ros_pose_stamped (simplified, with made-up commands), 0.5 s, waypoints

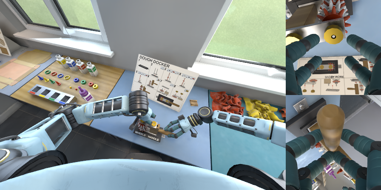R 289 -135 100, -27 78 -57, -74 21 64, 19, tips 19 -20 131, 19 16 131, -19 6 130, -19 -5 131. L 335 9 192, 19 -10 -98, 48 88 0, 36, tips 18 26 131, 19 -26 131, -19 -25 131, -19 26 131. Base. Camera 125 4 704, 56 4 -83, 6 -100 0
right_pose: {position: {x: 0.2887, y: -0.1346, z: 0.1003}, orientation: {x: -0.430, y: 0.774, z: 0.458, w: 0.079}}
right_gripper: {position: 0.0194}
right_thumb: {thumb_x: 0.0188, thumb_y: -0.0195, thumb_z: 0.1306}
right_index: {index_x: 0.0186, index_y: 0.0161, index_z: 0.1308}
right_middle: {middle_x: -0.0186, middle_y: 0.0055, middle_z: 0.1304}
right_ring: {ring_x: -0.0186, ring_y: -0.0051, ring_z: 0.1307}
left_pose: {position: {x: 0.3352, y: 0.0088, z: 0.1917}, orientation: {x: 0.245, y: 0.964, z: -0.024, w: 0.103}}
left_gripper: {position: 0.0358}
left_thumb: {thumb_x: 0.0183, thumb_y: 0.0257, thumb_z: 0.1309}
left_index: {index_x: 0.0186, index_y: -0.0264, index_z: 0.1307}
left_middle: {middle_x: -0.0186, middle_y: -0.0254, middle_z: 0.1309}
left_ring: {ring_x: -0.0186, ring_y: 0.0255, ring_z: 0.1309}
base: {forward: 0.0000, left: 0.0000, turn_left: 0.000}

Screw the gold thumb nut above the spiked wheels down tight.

right_pose: {position: {x: 0.2883, y: -0.1349, z: 0.1001}, orientation: {x: -0.430, y: 0.774, z: 0.458, w: 0.080}}
right_gripper: {position: 0.0044}
right_thumb: {thumb_x: 0.0188, thumb_y: -0.0076, thumb_z: 0.1267}
right_index: {index_x: 0.0176, index_y: -0.0039, index_z: 0.1218}
right_middle: {middle_x: -0.0186, middle_y: -0.0120, middle_z: 0.1213}
right_ring: {ring_x: -0.0186, ring_y: 0.0128, ring_z: 0.1207}
left_pose: {position: {x: 0.3182, y: 0.0003, z: 0.1936}, orientation: {x: 0.746, y: 0.658, z: -0.077, w: 0.068}}
left_index: {index_x: 0.0186, index_y: -0.0261, index_z: 0.1307}
left_middle: {middle_x: -0.0186, middle_y: -0.0257, middle_z: 0.1310}
left_ring: {ring_x: -0.0186, ring_y: 0.0248, ring_z: 0.1304}
